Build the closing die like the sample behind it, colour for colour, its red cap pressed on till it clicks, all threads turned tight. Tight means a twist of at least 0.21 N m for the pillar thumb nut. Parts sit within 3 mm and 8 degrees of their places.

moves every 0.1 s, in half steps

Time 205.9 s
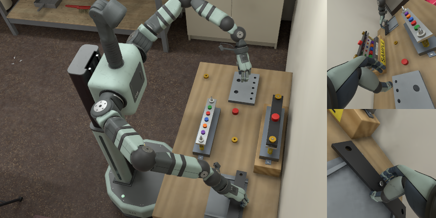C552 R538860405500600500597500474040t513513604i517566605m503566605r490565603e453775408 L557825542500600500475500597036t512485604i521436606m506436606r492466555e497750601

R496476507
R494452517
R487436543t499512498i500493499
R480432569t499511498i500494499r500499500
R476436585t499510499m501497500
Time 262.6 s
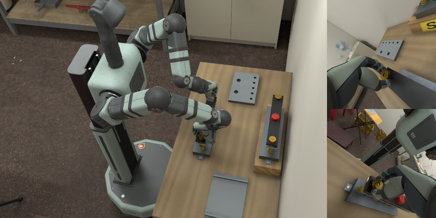C552 R505833466500600500416500554023t513519605i520556606m505554606r492534556e469743448 L519832520500600500438500421023t513478605i520442606m505443606r492466555e485736537

R497500501498506499500m500495500 L497500501500506500500t500495499i500506499m500503499r500500499
R497500501500514500500t500508499i499496499m500498499r500500499 L497500501500514500500t500490497i499509498m500507498r500500497
R500498500500550500500t501514497i499493498m500497497r500500498 L497500501500550500500t501489497
R499498497500588500500 L497498501500586500500t500491497i499506498
R496498498500604500500m500496498r500500497 L496498500498602499500t500491498m500504499r500500498
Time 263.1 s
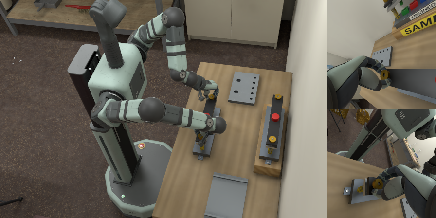C552 R505833466500600500450500587021t511521604i520555605m505554605r492534554e464743436 L520832520500600501409500458021t514477604i520444605m505444605r492466553e484731542

R496498498500604500500i499493498m500494498 L496498500498604499500m500504498r500500498
R497498501500598500500t504513497m500493498r500500498e438506423 L496498500498598499500m500505498r500500498e530494603
R497498501500592500500t505514497i499492498m500492497r500500498 L497498501498590499500t500490497i499507498m500507497r500500498
R496498500500586500500t505515496r500500498 L497498501500586500500t500489497i499508498r500500498
R496496500500584500500r500500498 L497496501500584500500m500508497r500500498
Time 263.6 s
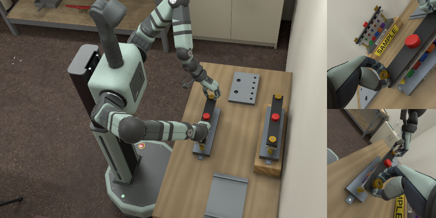C552 R505833466500600500529500596020t511521604i521555605m505553605r492534551e448743417 L519832520500600500407500537020t513477604i520444605m505444605r492466550e491730571

R495496502500586500500i498492498r500500498 L496496503500586500500t500490498m500507498r500499498e515540623
R495498502498590499500 L496496503501590498500t501488497e500526588
R495498502498592499500r500501498 L497496501501596498500t500492498i499506499m500506498
R495496502500592500500 L497496501500596500500t501490497r500499499
R495496504500590500500 L499496502498592499500t501492498i499505499
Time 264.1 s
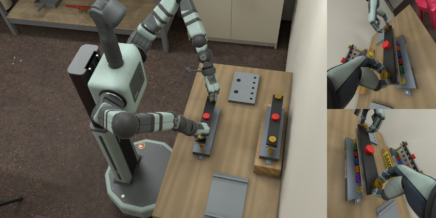C552 R505833466499600500595501533020t512522604i520555606m505553605r492535548e443738419 L519832520499600500476500597020t513477604i520445605m505444605r492465547e493739594

R495496504500586500500 L499498502498588499500i499504499m500505498
R497496505500584500500i499491497r500501499 L497498501501586498500t500492498r500499499
R497496505498586499500 L497496501501586498500t499491498
R496496507498590499500e551480637 L497498501500590500500
R498496508500594500500 L497498501500594500500t499489497i499505498
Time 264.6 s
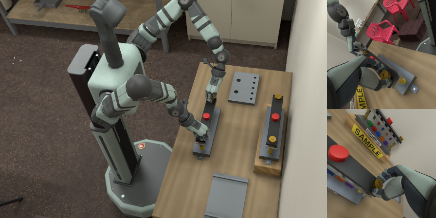C552 R504833465499600500588501452020t511522604i520555605m505553605r492536547e456728449 L520832520500600500556500583020t514478604i520444605m505444605r492464546e498742586

R499498506500600500500 L497498501501600498500t499491498i499505499
R497498505498604499500t506515496 L496498500501604498500
R497498505498606499500 L496498500502606501500t498489497m500505498
R499498506500604500500 L496498500502602501500t498490497
R499498506500570500500 L496498500500568500500m500504499
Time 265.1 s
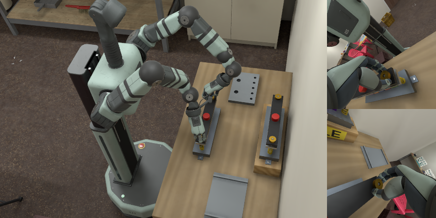C552 R504833465500600500512500401020t512521604i520555605m505553605r492536547e465733471 L520832520500600500600500503021t513478604i520445605m505445605r492464546e499743557

R500498504500528500500 L496498500500526500500t499488497m500505499
R500496504 Lt499487496i499505498m500505498
L497498501500500500500t499486496i499506498
Lm500505498
hold
hold
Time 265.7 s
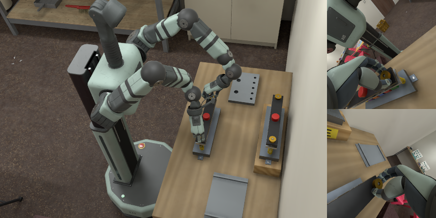C552 R504833465500600500506500400020t513522604i520555605m505553605r492536547e466735472 L520832520499600500600501497020t513478604i519445605m505445605r492464546e498743553

R501498503500498500500t503509498i499494498m500496498 L497496501500496500500t499492498i500503499m500503499
R501498503500496500500t500501500i500499500m500499500 Lt500499500i500501500m500501500
R501496503500494500500t500499500i500501500m500501500 L497498501501496498500t500501500i500499500m500499500
R501498503500494500500 L497498501501494498500
R501498503500490500500t501499500i500501500m500501500 L497498501500490500500t500501500i500499500m500499500
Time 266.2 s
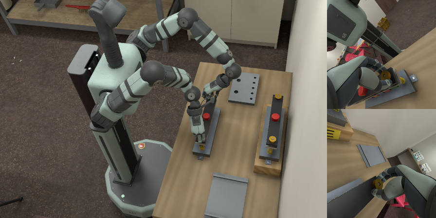C552 R504833465500600500510500401023t512520605i520557605m505555606r492536547e466734472 L520832520500600500600500502024t513480605i520444605m505443605r492464546e499742554

R499498502500480500500i500501500 L497498501500480500500i500499500m500499500
R499498502500446500500t501496500i500504500m500504500 L497500501498446499500t500504500i500496500m500496500
R499498502500412500500t500494500i500507500m500510499r500499503 L499498502498412499500t500506500i500494500m500494500r500501504
R499498502500398500500m500510499r500499504e472474441 L498496504500396500500t499505500i500494500
R497498501500396500500t500498500m500506500r500499504 L496498503500396500500m500496500r500500505
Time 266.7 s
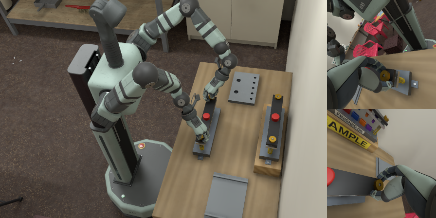C552 R505833466499600500571501430037t513514605i520563606m505565605r492535550e460729464 L520832520500600500576500565035t513485605i520437605m505438605r492465550e500742573

R498498499501402498500m500501500r500499505 L496498498499402502500r500501505e489504596
R500498496499408497500r500499504 L497498496499408502500
R498500495498412499500r500499504 L499498497500412500500r500501503
R497500496500414500500m500499500 L498498499501414498500r500501502
R498500499500414500500e453530399 L498498499501414498500t500499500
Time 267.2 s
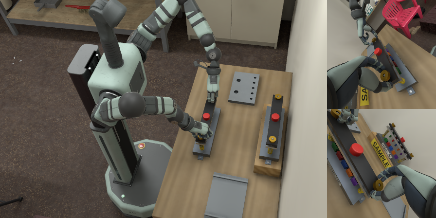C552 R505833466499600501600501507037t513515605i520564606m505564605r492534555e450731433 L519832520500600501500499600037t513486605i520436605m505436605r492466555e495741593

R498500499500408500500e462524433 L498498499498408499500
R499498502498400499500 L499498502498404499500
R499498502499402497500 L499498502500406500500
R498500499500408500500 L498500499500410500500
R498500499500412500500 L497500496498412499500
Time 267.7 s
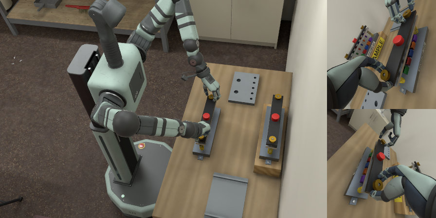C552 R505833466500600500557500582036t513515605i520564606m505564605r492534555e445738420 L519832520500600501423499564036t513485605i520436605m505436605r492466555e491733585

R497498501500414500500 L499498497498414499500
R496498503500414500500 L498498499499414502500
R495500504500410500500 L497500501499408502500
R497500505500406500500 L497500501498404499500e469504381
R497498505500400500500 L499500502498400499500
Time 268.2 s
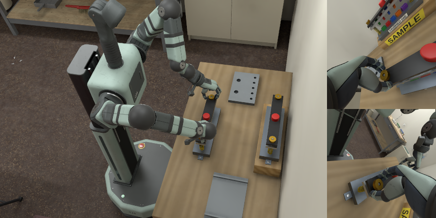C552 R505833466501600500474500597036t513515605i520564606m505564605r492534555e457741428 L519832520500600500401500483036t513485605i520436605m505436605r492466555e482726550

R497498505500396500500 L499500502500396500500
R497500505500394500500 L499500502500392500500
R497498505500400500500 L499498502500398500500
R496498503499436502500 L496500503500434500500
R496498503499476502500
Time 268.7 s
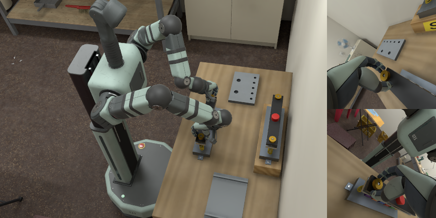C552 R505833466500600500413500549036t513515605i520564606m505564605r492534555e470743450 L520832520500600500444500417036t513485605i520436605m505436605r492466555e481734534

hold
L497498501500500500500
hold
hold
hold
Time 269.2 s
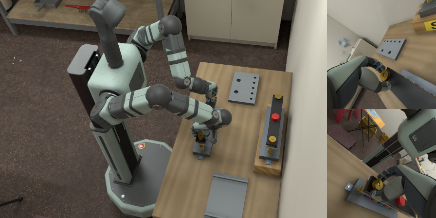C552 R505833466499600500413499549036t513515605i520564606m505564605r492534555e470743451 L519832520500600500444500417036t513485605i520436605m505436605r492466555e481734534

hold
R497498501501502498500t500502500i500498500m500499500 L496498503500502500500t500498500i500502500m500502500
R497498501499504497500t500505500i500494500m500495500 L496498503498504499500t500495500i500505500m500505500
R497498501498506499500 L497498501498506499500t500495500i500505500m500505500
Rt500505500i500494500m500495500 L499500502500506500500t500495500i500505500m500505500
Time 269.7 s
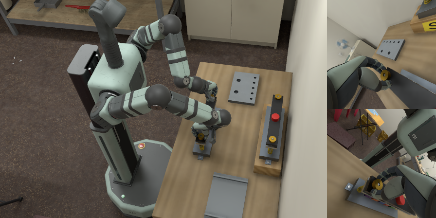C552 R505832466500600500414500551029t513518605i520560606m505560605r492534555e470742450 L519832520500600500442500419029t513481605i520440605m505440605r492466555e481734534

R499500502500504500500t500505500i500494500m500495500 L498500504500504500500t500495500i500505500m500505500
R499500502500504500500i500494500m500495500 L498500504500504500500t500495500i500505500m500505500
R497498501500504500500t499499500m500495500 L497498501500504500500t500498500i500501500m500505500
R496498503500506500500i499499499m500495500 L497498501500506500500t500496499i500502499m500502499
R499500502500508500500m500497500 L497500501500508500500t500491497i499505498m500504498r500500498
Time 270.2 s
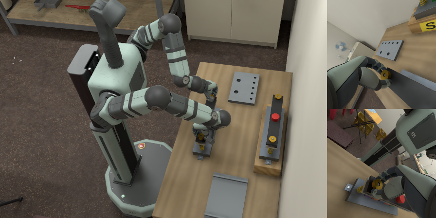C552 R505833466500600500417500555023t512519605i520555606m505553606r492534555e469743449 L519832520500600500437500422022t513478605i520443605m505444606r492466555e481733535

R500500500501514498500t501509498i499495499m500499499 L497500501500514500500t500487496i499507498m500505497
R498498499500550500500t501514497i499492498m500496498r500500498 L497500501500548500500t500490497i499505499r500500497
R498498499500586500500t502517496i499490498m500494497 L497498501500586500500i499506499e499472545
R497498501500602500500t502513497r500500497 L497498501498602499500t500490498r500500498
R497498501500604500500t503514496i498490497e440496415 L496498503498604499500r500500498
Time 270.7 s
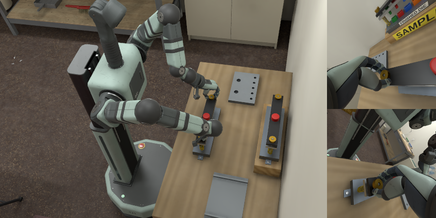C552 R505833466500600500468500595019t511522604i520554606m506553605r492534553e462742434 L519832520500600500403500477021t513477604i520443605m505444605r492466552e481728544

R497498501500598500500r500500498 L496498503498598499500t500489497i499507498m500506498r500500498
R497498501500592500500t504515496r500500498 L497498501501592498500t500488497i499508498m500507498r500500498
R497498501500588500500r500500498 L497496501501588498500t500487497m500508498r500500498
R497498501500586500500t504513497i499492498m499495498r500500498 L496496503500584500500r500500498e539534642
R497498501500586500500t504511497m499496498r500500498 L498498504500586500500t500488496r500499498e530544633
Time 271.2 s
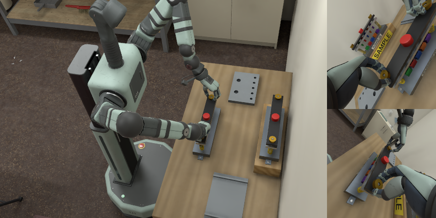C552 R505833466500600500552500586019t511522604i520554606m505553605r492534550e447739420 L519832520499600500418499558020t513476605i520443605m505443606r492466549e489729575

R497498501498588499500t504513497m500495498r500500498 L499498502500590500500e515536598
R497498501498592499500t504515496i499491497r500501498 L499496502501594498500
R496496503500592500500m500495498 L497496501501594498500
R496498503500590500500t505515496e526468559 L497498501500592500500r500499499
R496498503500588500500r500501499e538472574 L497498501500590500500
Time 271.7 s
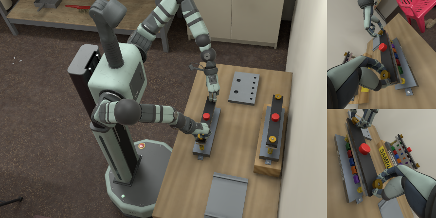C552 R505833466499600500597501524019t511522604i521554605m505553605r492535548e446732427 L519832520499600500484500599020t513477604i520444605m505444606r492465548e493738592

R496496503500584500500 L497498501500586500500
R497496505500584500500 L497498501500586500500
R499498506500590500500 L496498503501590498500
R499498506500594500500 L496498503501594498500
R497498505500600500500e536514604 L497498501500600500500
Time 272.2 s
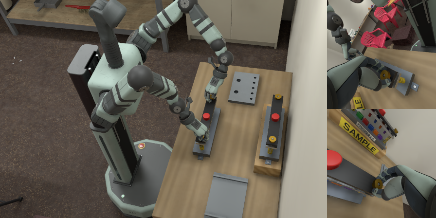C552 R504833465499600501583501444019t512522604i521554605m505553605r492535547e456726459 L520832520500600500564500577020t513477604i520444605m505444605r492464547e499741579

R497498505500604500500 L496498500502604501500
R499498506499606502500i498490497r500501500 L496498500502606501500
R497498505499604502500 L496498500500602500500
R497498505500572500500 L496498500500568500500
R498498504500530500500 L495498502500526500500
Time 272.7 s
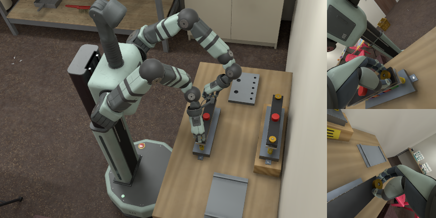C552 R504833465500600500507500400019t512522604i521554605m505553605r492536547e465733473 L520832520500600500600500498020t513478604i520445605m505445605r492464547e499743553

hold
R500498504 L496498503501500498500
Lt501485496
hold
hold
R500498504500498500500t503509498i498494498m500497499 L497498501500498500500t500491498i499503499m500504498
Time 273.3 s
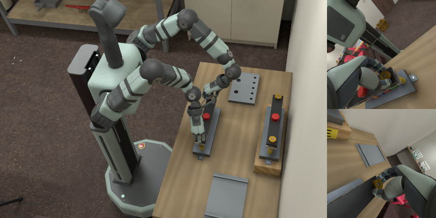C552 R504833465500600500506500400019t512522604i521554605m505553605r492536547e465734474 L520832520500600500600500497020t513478604i520445605m505445605r492464547e498742552

R500498504500496500500t501502500i500499500m500499500 L497498501500496500500t500499500i500501500m500501500
R500498504502494501500t500499500i500501500m500501500 L497498501500494500500t500501500i500499500m500499500
R499498502501494503500 L497498501500494500500
R499500502499490502500t500499500i500501500m500501500 L497498501500492500500t500501500i500499500m500499500
R498500504500480500500t500499500m500501500 L499498502500482500500i500499500m500499500
